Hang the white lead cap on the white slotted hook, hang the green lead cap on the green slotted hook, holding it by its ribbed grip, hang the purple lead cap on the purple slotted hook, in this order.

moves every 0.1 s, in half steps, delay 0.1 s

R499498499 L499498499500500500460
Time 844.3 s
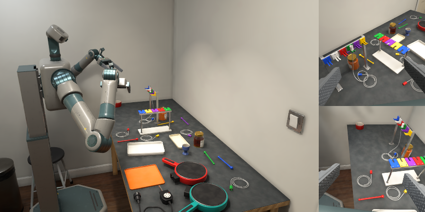C519 R432607621498554584600502501128e421642521 L410605758579551466465492407128e292623800

L513504498500498503460
L538512496500496506460
L562520494501492511460e597514506
R499500499 L580524491501484520460e632514505
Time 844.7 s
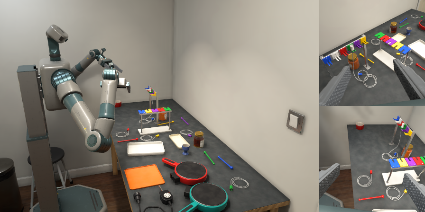C519 R432607621498554584600502501128e422642521 L415607758578553468467491406057e299623801

L590524489503478527475e660504501
L600524487505472534500e682486494
L608522487506468538500
L620526486507462541500
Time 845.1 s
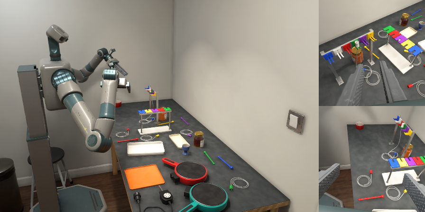C519 R432607621498554584600502501128e422642521 L429612757572565477480488403032e319624801

L628528485508458542500
L629536484511454542500e687436447
L627542484512454540500e663412447
L611550492512456535500e629408451
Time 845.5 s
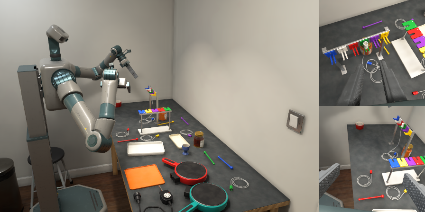C519 R432607621498554584600502501128e421642521 L454618754555584498509491401032e360612792

L592556499512462529500e605438449
L568560504510472519500e577474453
L548558506506482511500
L529544507
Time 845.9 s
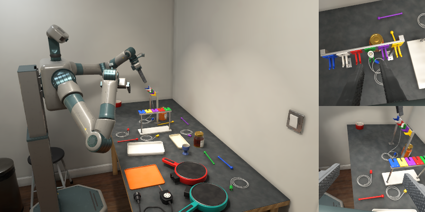C519 R432607620498554584600502501128e421642521 L468628754541591512528500404032e375605784

L512524505
hold
hold
hold
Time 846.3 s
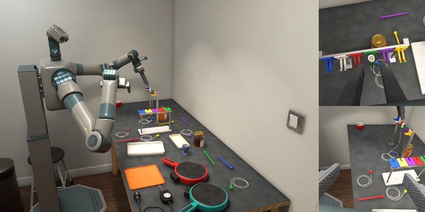C519 R432607621498554584600502501128e421642521 L470631754540591513529500404032e376606784

hold
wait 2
L496496502
hold
L496496502
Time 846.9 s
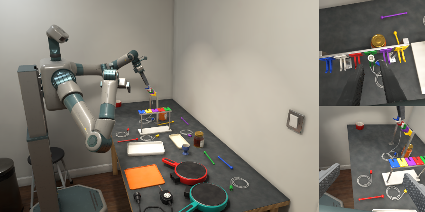C519 R432607621498554584600502501128e421642521 L470631754541591513529500404032e376606784

L496498502
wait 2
L503514503
L509530505
L517548507
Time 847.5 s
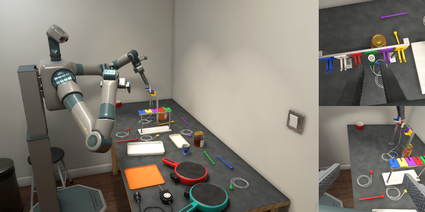C519 R432607621498554584600502501128e421642521 L470631754541591513529500404032e375606784

L522552509
L520550507
L517544507
L512534505
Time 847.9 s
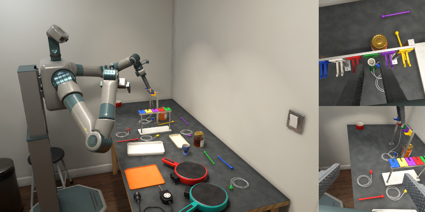C519 R432607621498554584600502501128e421642521 L474641756540591513529500404032e376611782

L509524505
L503514503
hold
hold
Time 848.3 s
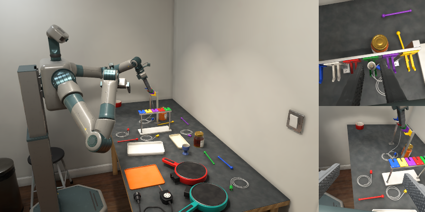C519 R432607621498554584600502501128e421642521 L476645756540591513529500404032e376613782

hold
L497498500500500500477
hold
hold
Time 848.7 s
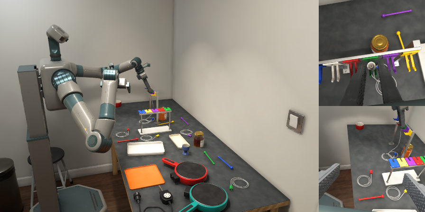C519 R432607621498554584600502501128e421642521 L476645756540591513529500404015e376613782

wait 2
L494492500
L493488499
L486486498
L481488497
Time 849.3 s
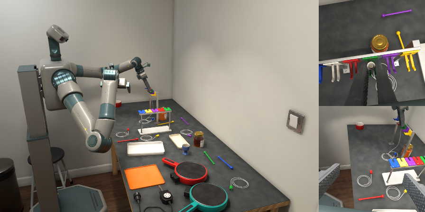C519 R432607621498554584600502501128e421642521 L475644756540591513529500404015e376612782

L471490493
L463494494
L453496499
L448498507
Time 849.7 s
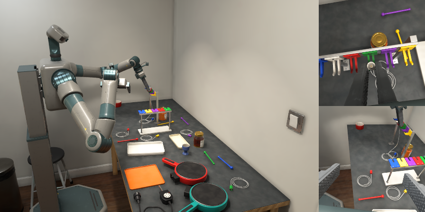C519 R432607621498554584600502501128e421642521 L471643755541590513529500404015e373613784

L453498528
L462500549499500501500
L472500561
L478500561
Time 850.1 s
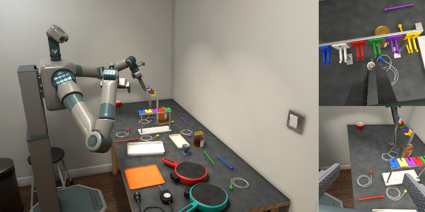C519 R432607621498554584600502501128e421642521 L464643760540591513529500404015e366613789

L481500555
L483498546
L485498541
L488498532
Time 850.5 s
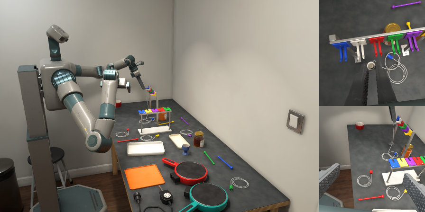C519 R432607621498554584600502501128e421642521 L461643769540591512529500404015e360612792

L491500522
hold
L497498503
hold
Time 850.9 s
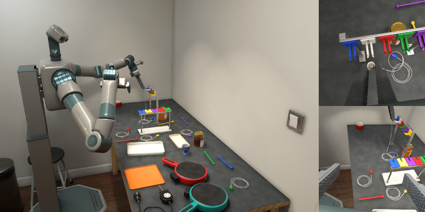C519 R432607621498554584600502501128e421642521 L460643772540591512529500404015e359612793

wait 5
L504498501
L513498503
L522498506
L525498508
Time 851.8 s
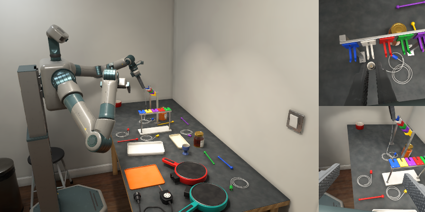C519 R432607621498554584600502501128e421642521 L462643773540591512529500404015e360612792

L526498510500500497500
L526498510
L525498508
L523498507
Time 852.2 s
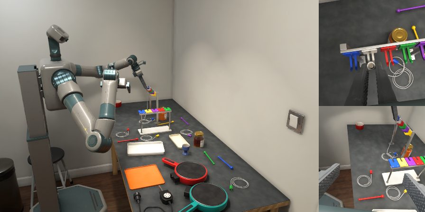C519 R432607621498554584600502501128e421642521 L467643774541591512529500404015e363612791

L519500506
L512504505
L506508502
L501508501
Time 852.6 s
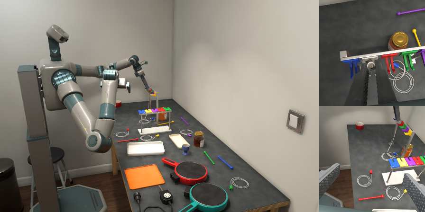C519 R432607621498554584600502501128e421642521 L470644775541590512529500404015e365611790

L499506501
hold
hold
hold
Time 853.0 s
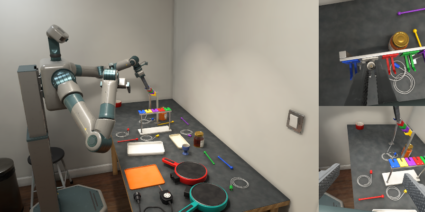C519 R432607621498554584600502501128e421642521 L470645775541590512529500404015e365612789

L497498500500500500517
hold
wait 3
L497496500
L496494499
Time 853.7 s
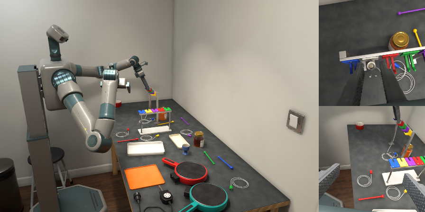C519 R432607621498554584600502501128e421642521 L470645775541591512529500404032e365612789

L491484498
L486470495
L477452496
L467440492
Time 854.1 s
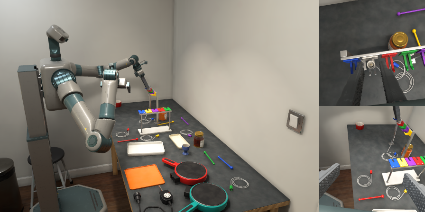C519 R432607621498554584600502501128e421642521 L468641775541590512529500404032e365610790

L445438486
L425446479
L408472474
L402496472
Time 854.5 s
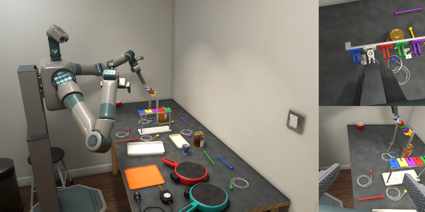C519 R432607621498554584600502501128e421642521 L460633772541590512529500404032e361607793

L406514473
L419518476
L447514485
L473508492
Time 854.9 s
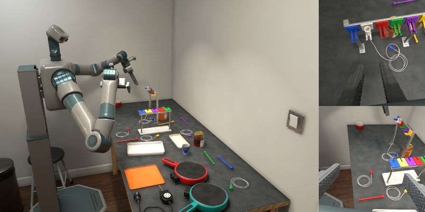C519 R432607621498554584600502501128e421642521 L444634768542590513529500404032e350609798

hold
hold
hold
hold
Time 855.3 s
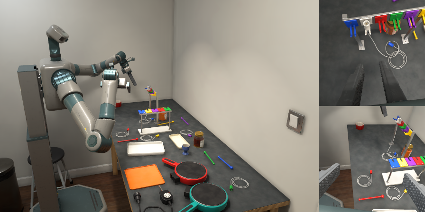C519 R432607621498554584600502501128e421642521 L444635767541590512529500404032e349610798

B501498498
B503494494
B507487487
B511479480
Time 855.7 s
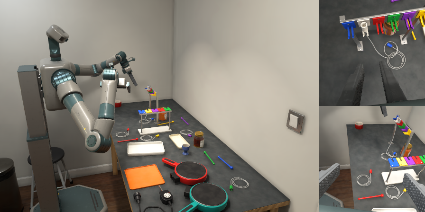C519 R432607619499554584600502500128e421642520 L446635765541590511528499404032e351610797

B514472473
B517465467
B520459461
B522453455
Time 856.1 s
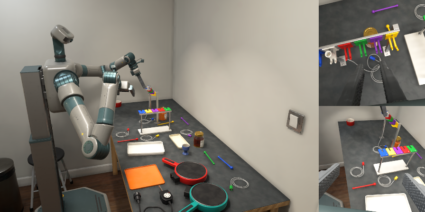C519 R443607597507554584599502490128e422642499 L471635741542590507518499402032e381610782

B524448450
B526443446
B528440443
B529437440
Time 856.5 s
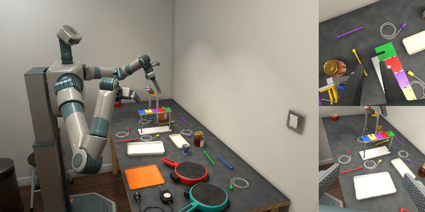C519 R455607562520554581597502475128e418642468 L505635700543591501503499400032e422610754

B530434437
B531433436
B531433436
B530433436
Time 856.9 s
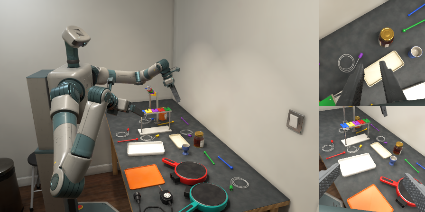C519 R461607517535554576590502457128e408642432 L536635644542591493484500401032e464610712

B529434437
B529437440
B528440443
B526444446
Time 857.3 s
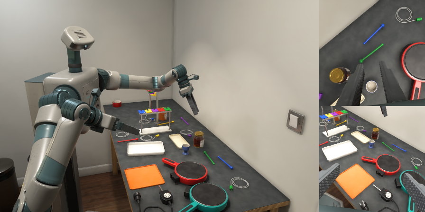C519 R459607479547554570583502444128e396642407 L553635592540591487469500405032e490610677

B524448450
B522453455
B520459460
B517466466
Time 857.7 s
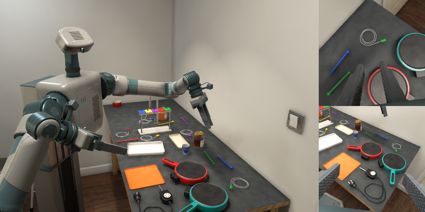C519 R453607445556554563574502432128e379642382 L562635544538591481456500410032e512610636

B514472473
B511479480
B507486487
B503494494
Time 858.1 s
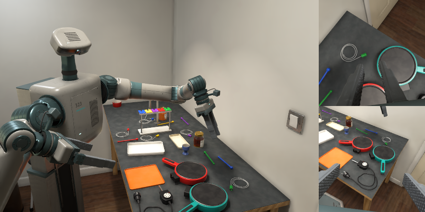C519 R448607427561554558568502427128e367642368 L564635518536591478449500414032e523610609

hold
hold
hold
hold
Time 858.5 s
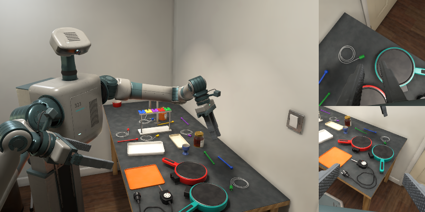C519 R448607428561554558568502427128e367642368 L564635518536590478449499414032e523610608

hold
hold
hold
hold
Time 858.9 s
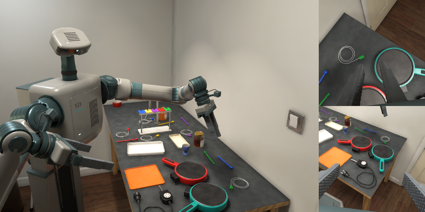C519 R448607427561554558568502427128e367642368 L564635517536591478449500414032e523610608

L508522500506506500500
L520546496511512499500
L525564493520524499500
L528566493527534500500
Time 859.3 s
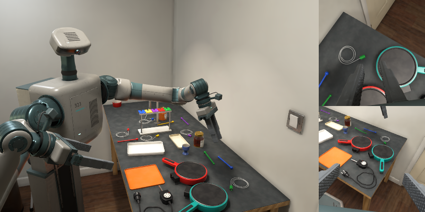C519 R448607428561554558568502427128e367642368 L566640517535591480445503416032e523611607

L529564491534542501500
L531564490537548503500
L530566487539550505500
L532568488539552505500
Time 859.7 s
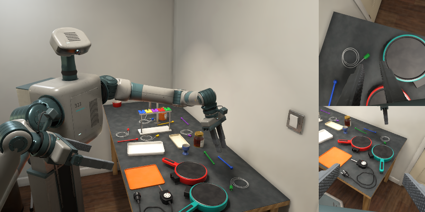C519 R448607428561554558568502427128e367642368 L572653515529595492424518437032e526611598

L532568488537552506500
L532568491536554508500
L531568490535554512500
L531568493533554514500
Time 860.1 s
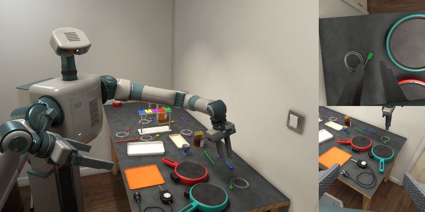C519 R448607428561554558568502427128e367642368 L577665513524597504408524469032e528611587

L531568493534554516500
L529570494534554516500
L527570497532554518500
L524570500529552518500
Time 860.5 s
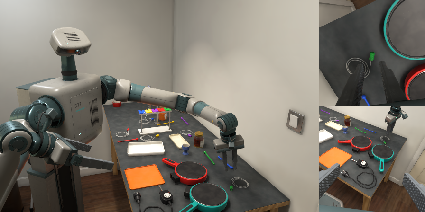C519 R448607427561554558568502427128e367642368 L582675511517597516402518499032e529611577

L521566503525548520500
L517564505521542519500
L515562510516532515500
L511558512510522509500
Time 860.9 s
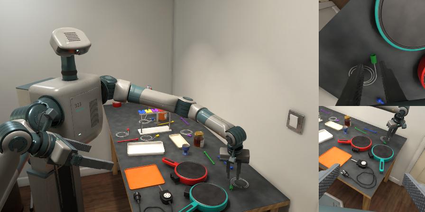C519 R448607427561554558568502427128e367642368 L586688512511596527404503529032e529613562

L505542512
hold
L500506506501502499500
hold
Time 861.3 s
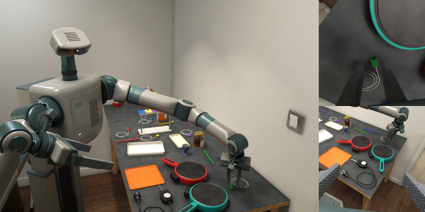C519 R448607428561554558568502427128e367642368 L587694513510595529406500534032e528616560

L499498501
hold
L499506507500498500500
L500520518499492501500
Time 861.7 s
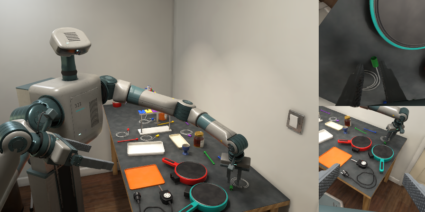C519 R448607427561554558568502427128e367642368 L587694513511595529406500534032e528616559

L501538525499488501500
L502550528500484500500
L501552525500486500500
L500550521
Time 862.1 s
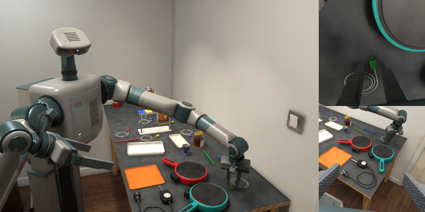C519 R448607428561554558568502427128e367642368 L588702517508595530404499527032e527619559

L501540517499496499500
L501532514
L501522511
hold
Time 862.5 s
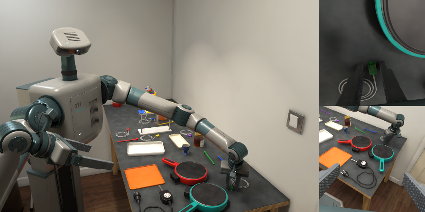C519 R448607427561554558568502427128e367642368 L588708519508595530403500525032e526622559

hold
hold
hold
L497498503500500500478
hold
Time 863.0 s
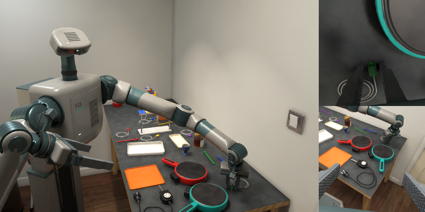C519 R448607427561554558568502427128e367642368 L588708519508595530403500525032e526623559

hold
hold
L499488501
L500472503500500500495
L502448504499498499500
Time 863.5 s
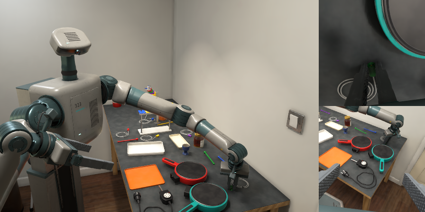C519 R448607427561554558568502427128e367642368 L588708519508595530403500525015e526622559

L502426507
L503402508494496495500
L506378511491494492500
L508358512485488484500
